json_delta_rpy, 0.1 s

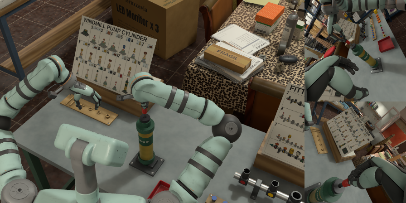R 467 -119 342, 0 0 -100, 100 0 0, 0, tips 13 37 104, 20 44 105, 5 44 105. L 468 91 322, 1 0 -100, -17 99 0, 46, tips 13 -10 105, 20 -69 105, 5 -69 105. Base. Camera -414 -245 1214, 72 8 -69, 10 -100 -1

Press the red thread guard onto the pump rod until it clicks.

{"right": {"position": {"x": -0.6, "y": 0.0, "z": -2.0}, "thumb": {"thumb_x": 0.0, "thumb_y": -2.0, "thumb_z": 0.6}}, "left": {"position": {"x": -0.4, "y": 0.2, "z": 0.2}}}
